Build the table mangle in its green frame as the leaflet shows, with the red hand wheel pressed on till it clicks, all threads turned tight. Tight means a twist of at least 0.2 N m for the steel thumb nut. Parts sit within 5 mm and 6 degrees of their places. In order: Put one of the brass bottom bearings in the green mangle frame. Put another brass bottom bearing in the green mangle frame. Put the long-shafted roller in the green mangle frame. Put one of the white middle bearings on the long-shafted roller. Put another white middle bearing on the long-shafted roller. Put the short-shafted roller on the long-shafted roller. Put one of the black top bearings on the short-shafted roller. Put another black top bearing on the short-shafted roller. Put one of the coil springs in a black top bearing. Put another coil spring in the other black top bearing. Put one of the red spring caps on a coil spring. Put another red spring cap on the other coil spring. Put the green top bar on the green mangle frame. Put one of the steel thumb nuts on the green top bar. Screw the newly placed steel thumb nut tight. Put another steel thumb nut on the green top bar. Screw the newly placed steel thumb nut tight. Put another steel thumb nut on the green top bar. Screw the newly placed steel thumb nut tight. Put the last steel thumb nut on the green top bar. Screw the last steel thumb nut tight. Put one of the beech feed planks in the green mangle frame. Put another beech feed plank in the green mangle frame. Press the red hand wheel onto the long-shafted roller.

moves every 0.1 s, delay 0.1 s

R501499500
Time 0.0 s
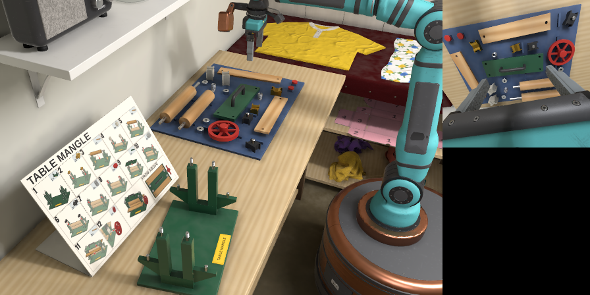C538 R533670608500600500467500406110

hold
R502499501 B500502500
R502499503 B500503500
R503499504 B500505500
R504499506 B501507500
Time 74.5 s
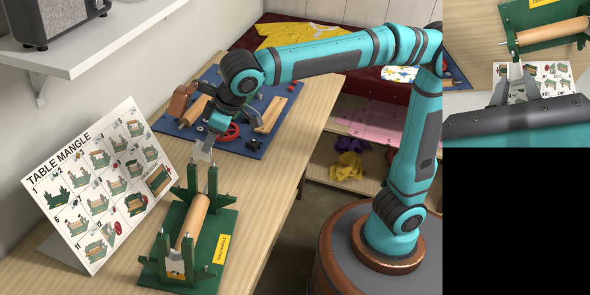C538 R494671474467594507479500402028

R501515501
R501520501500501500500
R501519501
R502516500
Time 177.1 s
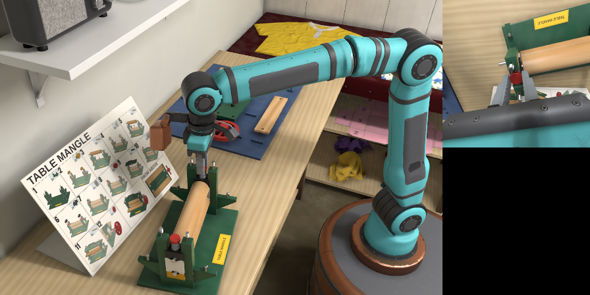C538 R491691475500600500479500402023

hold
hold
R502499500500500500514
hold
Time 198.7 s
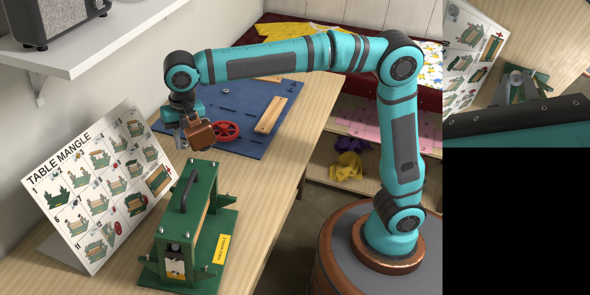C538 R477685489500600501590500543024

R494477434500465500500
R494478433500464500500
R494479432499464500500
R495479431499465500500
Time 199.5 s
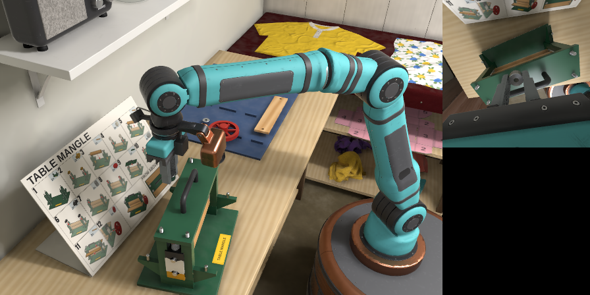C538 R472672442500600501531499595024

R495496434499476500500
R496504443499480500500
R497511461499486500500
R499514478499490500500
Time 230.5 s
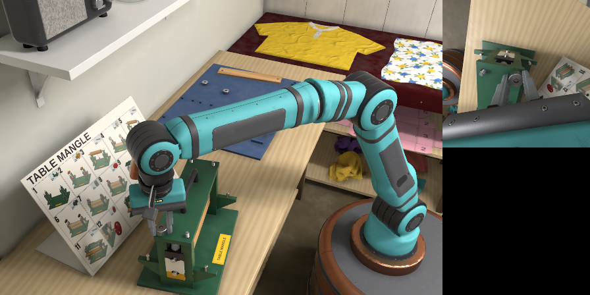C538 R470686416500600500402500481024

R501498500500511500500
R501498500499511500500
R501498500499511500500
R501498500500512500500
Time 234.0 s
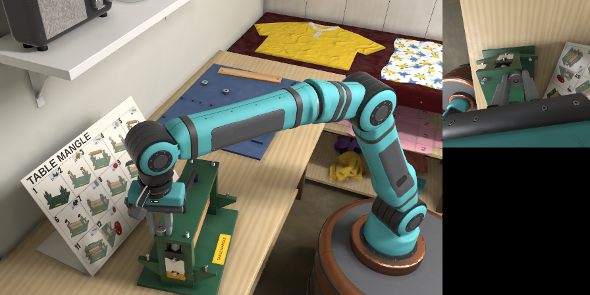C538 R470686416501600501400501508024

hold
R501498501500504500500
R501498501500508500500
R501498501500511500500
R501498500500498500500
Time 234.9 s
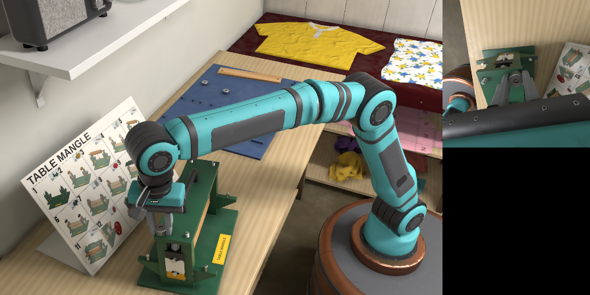C538 R470686415501600501400501508024

R501498501500504500500
R501498501500508500500
R501498501500512500500
R501498500500498500500
hold
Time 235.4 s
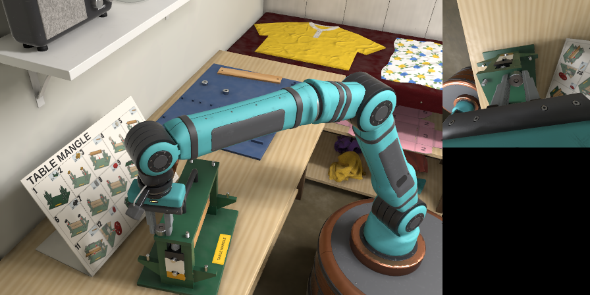C538 R470686416501600501401501516024

hold
hold
hold
R501498501500504500500
R501498501500508500500
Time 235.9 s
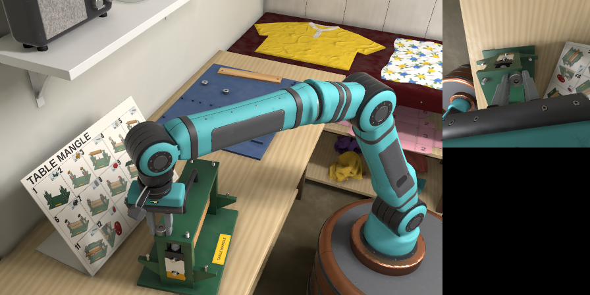C538 R470686415501600501400501509024

R501498501500511500500
R501498500500498500500
hold
hold
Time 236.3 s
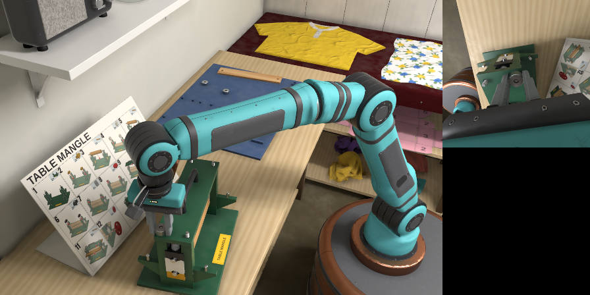C538 R470686415501600501401501513024

hold
hold
R501498501500504500500
R501498501500508500500
R501498501500511500500
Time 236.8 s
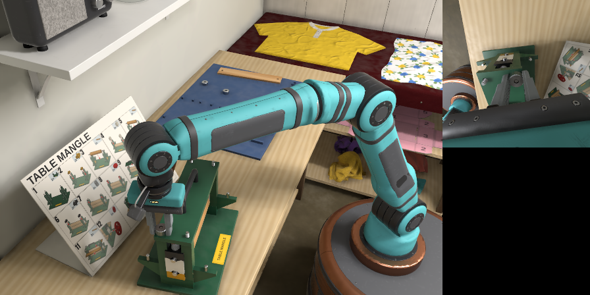C538 R470686415501600501401501512024

R501498500500498500500
hold
hold
hold
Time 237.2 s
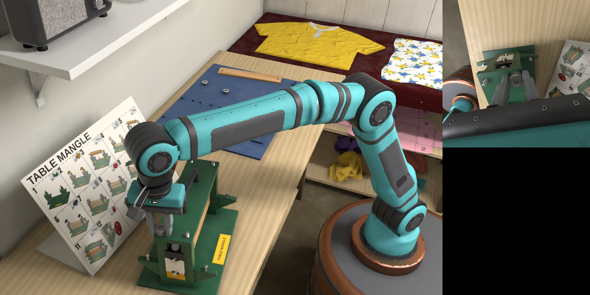C538 R470686415501600501401501512024

hold
R501498501500504500500
R501498501500508500500
R501498501500512500500
R501498501500499500500
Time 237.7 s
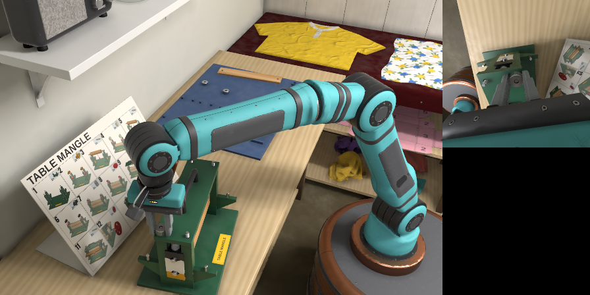C538 R470686415501600501401501516024

hold
hold
hold
hold
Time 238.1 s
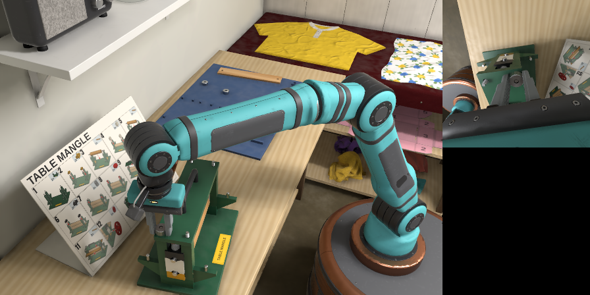C538 R470686415501600501401501514024

R501498500500503500500
R501498500500507500500
R501498500500511500500
R501498501500513500500
R501498501500497500500
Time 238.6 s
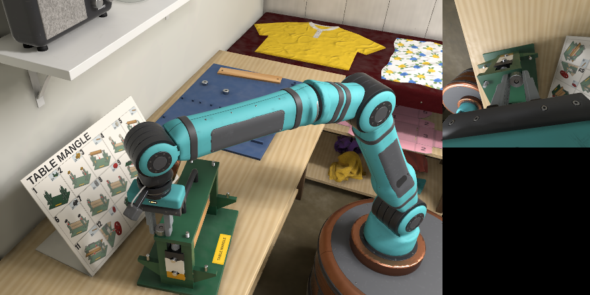C538 R470686415501600501402501521025

hold
hold
hold
hold
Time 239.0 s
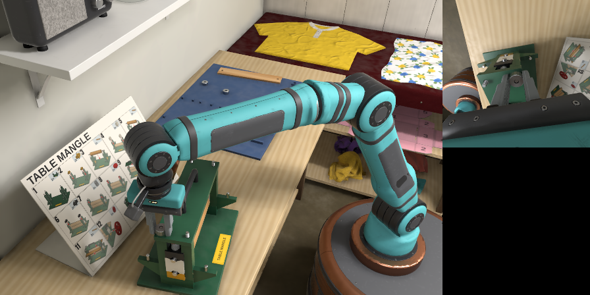C538 R470686415501600502401501517024

R501498501500505500500
R501498500500511500500
R501498500500516500500
R501498500500516500500
R502498501500511500500
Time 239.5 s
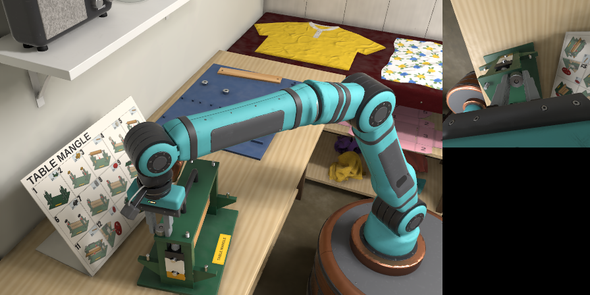C538 R470685415501600502405501530025

hold
hold
hold
R502498501500505500500
R502498501500509500500
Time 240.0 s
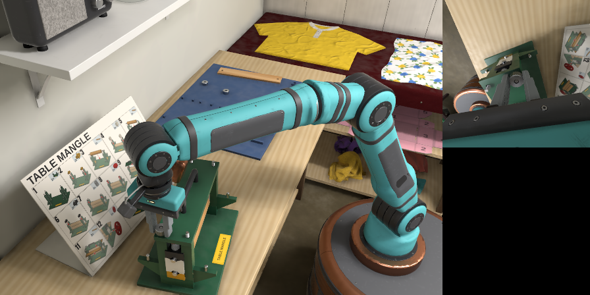C538 R470685415501600501406500535025

R502498501500511500500
R502498500500511500500
hold
hold
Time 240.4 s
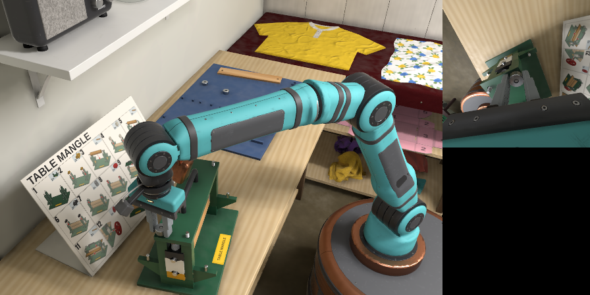C538 R470685415501600501411500545025

hold
R502498500500501500511
hold
hold
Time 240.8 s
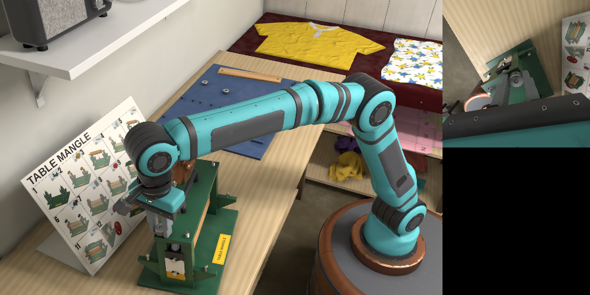C538 R470685415501600502412500548030

R501499501
R501497501
R501489501
R501478502499499500500
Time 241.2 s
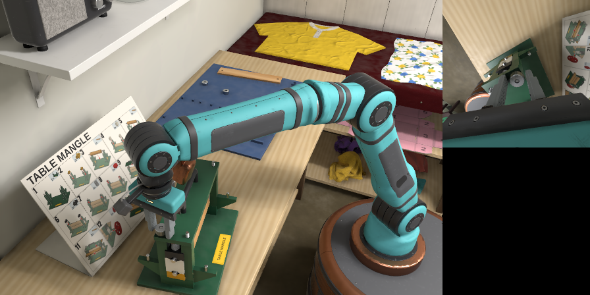C538 R470685415501600502412500548035

R502471508499496500500
R503469518500492500500
R506475536500486500500
R508481553500481500500
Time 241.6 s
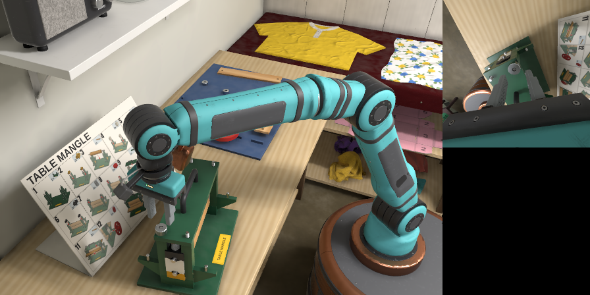C538 R470676419501600501410500543035

R510489567500476500500
R510494573500472500503
R511500574500469500500
R511503575500467500500
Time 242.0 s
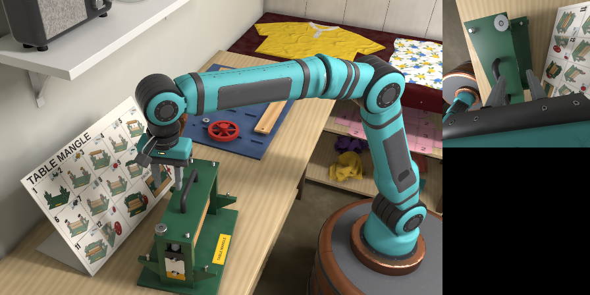C538 R473673442501600501401501514038

R511506574500466500500
R510507574501465501503
R510509572501464501500
R510509570501464501500
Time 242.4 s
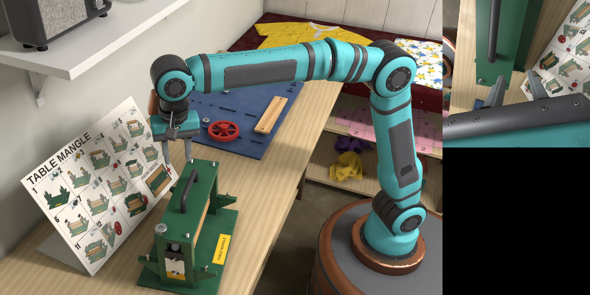C538 R476676468501600501404501471041

R510510568500464500500
R509511567500464500503
R509512567500463500500
R509512566501463501500
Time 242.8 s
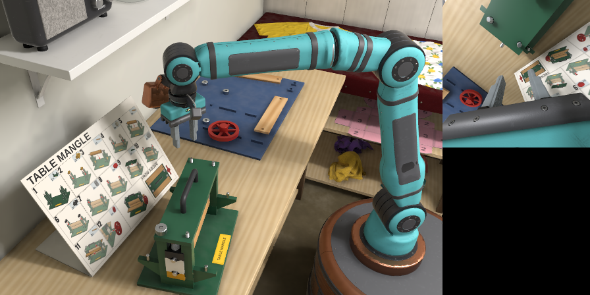C538 R479680492500600501426501433044

R509513565501464501500
R510513565501464501503
R509515565500464500500
R509516566500463500500
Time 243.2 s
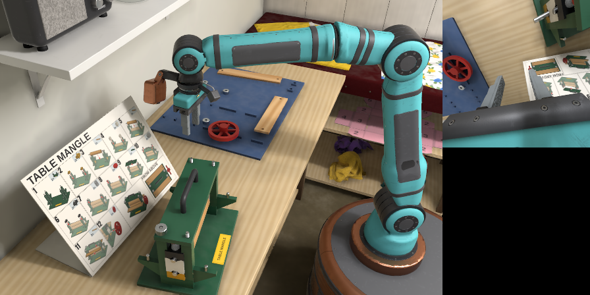C538 R482685516499600501463501407047

R509517567500464500500
R510518568500464500500
R510520569501464500500
R510522569501464500500
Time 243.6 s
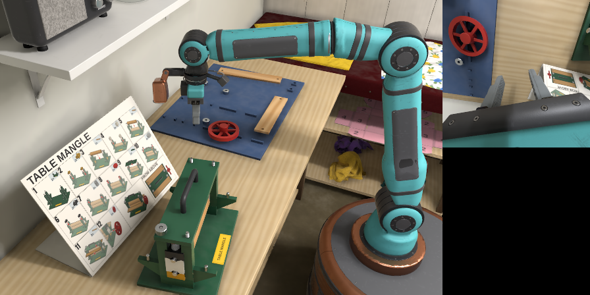C538 R485692540499600500507500400047

R510524570501465501500
R510526569500466500500
R509529569500468500500
R509531566500470500500
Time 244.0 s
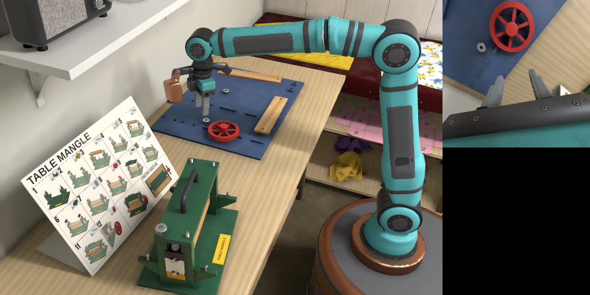C538 R488701564499600499548500412047

R508534560501474500500
R508534550501478500500
R505531533501484500500
R503524519500489500500
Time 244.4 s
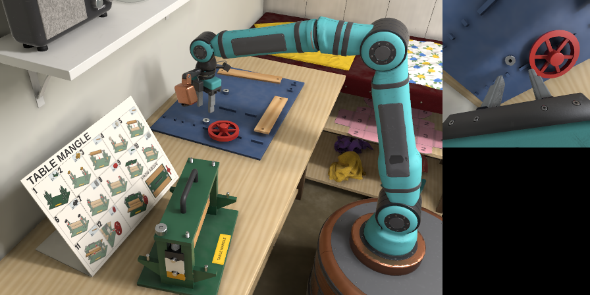C538 R490713585499600499573500432047

R502514507
hold
hold
hold
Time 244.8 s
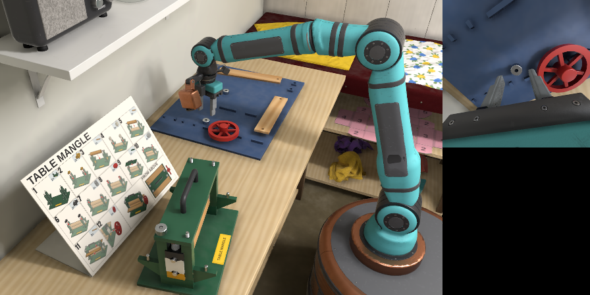C538 R491719588499600499578500437047

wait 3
R500499498
hold
R500499498
hold
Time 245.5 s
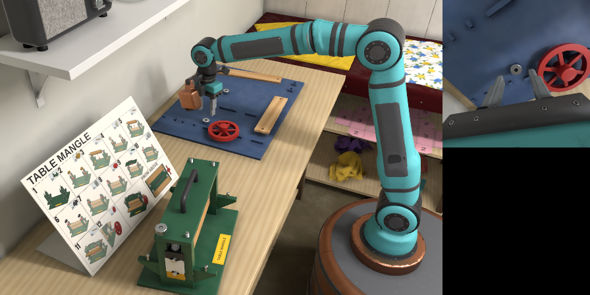C538 R491719588499600499578500437047

hold
R500506499501500500500
R500514499
R500522499
R500524499
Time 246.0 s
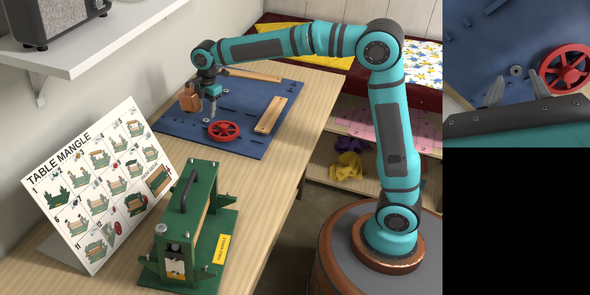C538 R490723588499600500578501437047

R501521499
R501515499
R501508500
hold
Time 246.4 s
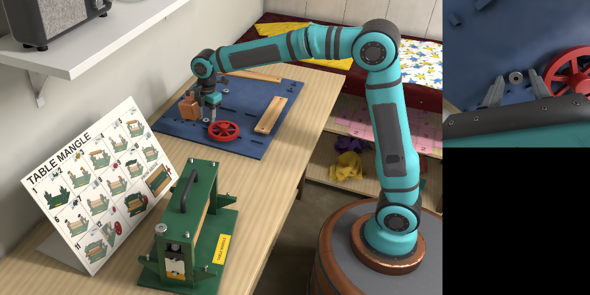C538 R490729588499600500578501437047

hold
R501499499500500499466
hold
hold
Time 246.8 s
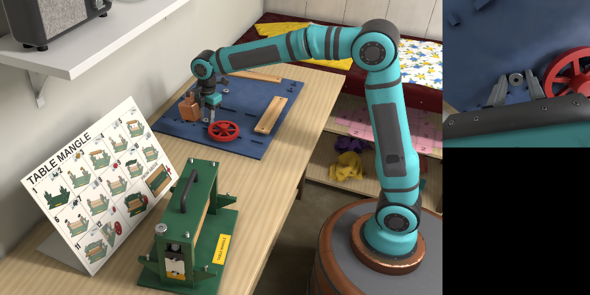C538 R490730588500600500578500437026

hold
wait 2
R500489500
R501479499500499501500
R501470492500496501500
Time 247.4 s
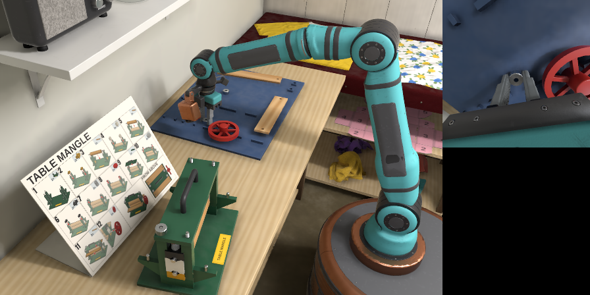C538 R490728588500600500578500437025

R502467482500492500500
R502466469501486500500
R503466459500482500500
R504468453500479500500
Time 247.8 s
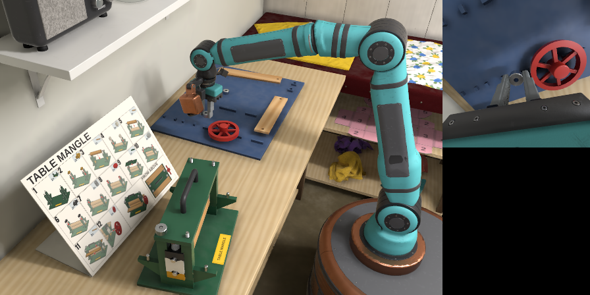C538 R491717581500600500584501446025

R504470453500478500500
R504474455500477500500
R504475457499478500500
R504477458499478500500
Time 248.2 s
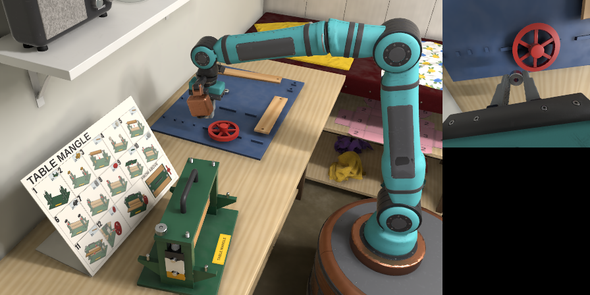C538 R492707564499600501596501471025

R503478459499478500500
R504479460500477500500
R503480461500477500500
R504480462500478500500
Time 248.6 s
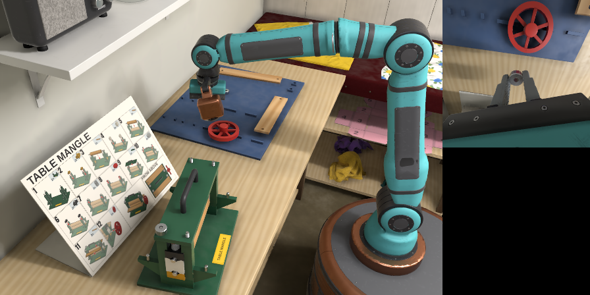C538 R493700550499600500600501499025

R503481462500478500500
R503481462500478500500
R503482463499478500500
R504482463499478500500
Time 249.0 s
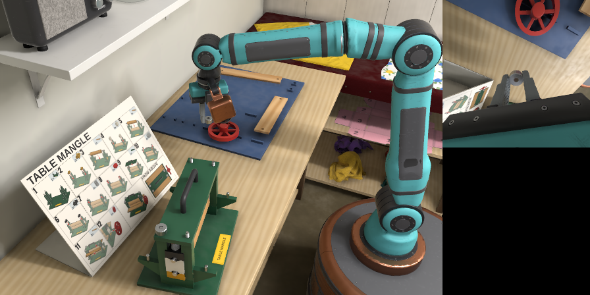C538 R494694536499600500596500527025

R504482463499478500500
R504482462500478500500
R504483461500478500500
R503483461500477500500
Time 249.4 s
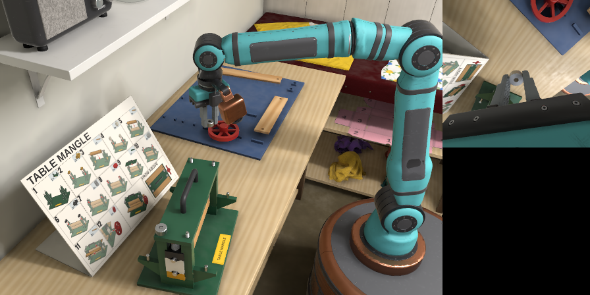C538 R495687521500600500584500555025

R503483460500477500500
R504483460500478500500
R504483458499478500500
R504483457499478500500
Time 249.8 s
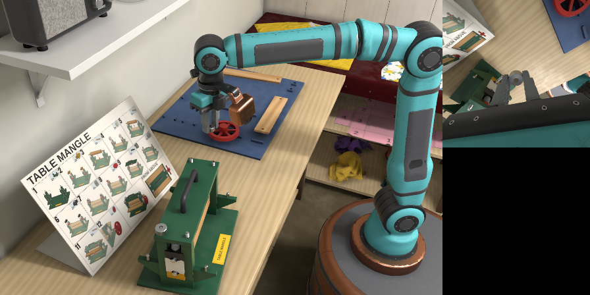C538 R496682508500600500568500573025

R504483455499478500500
R504484452500478500500
R505484449500478500500
R505486448500479500500
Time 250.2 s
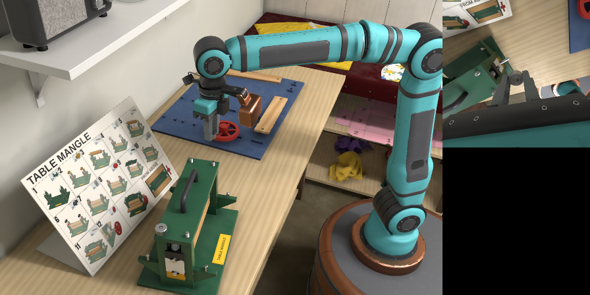C538 R497676489500600500542500591025

R505490450499481500500
R504496461499485500500
R503503473499490500500
R502504487500495500500
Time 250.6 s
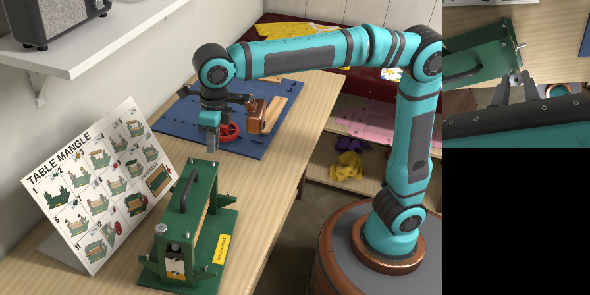C538 R498674474500600500523500597025

hold
hold
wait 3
R502499502
hold
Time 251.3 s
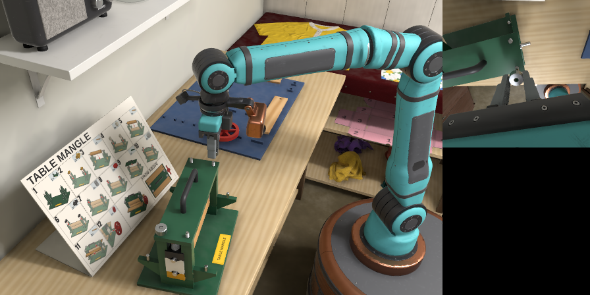C538 R498675473500600500522500598025

hold
hold
hold
R501505501
R501511501
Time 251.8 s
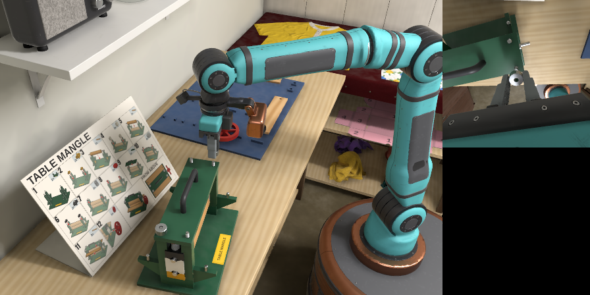C538 R498675473500600500522500598025

R501515501
R501514501
R501511501
R501509501
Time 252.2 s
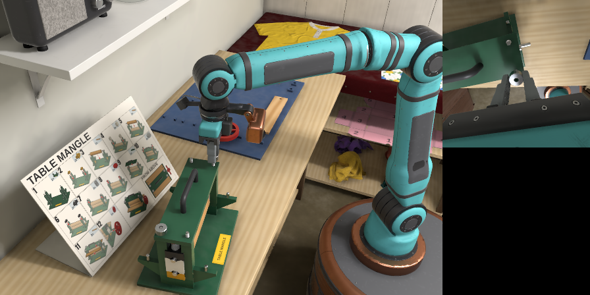C538 R498680473500600500522500598025

R501506501
R502506501
hold
hold
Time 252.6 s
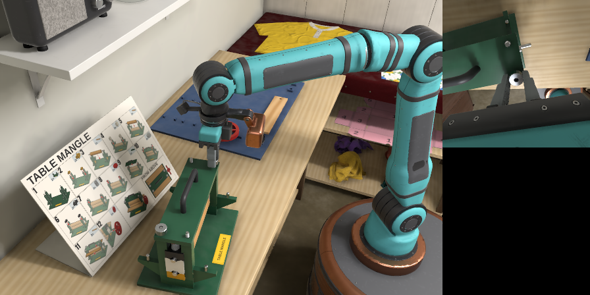C538 R498683473500600500522500598025

hold
R501500501500513500500
R501500501500529500500
R501500500500546500500
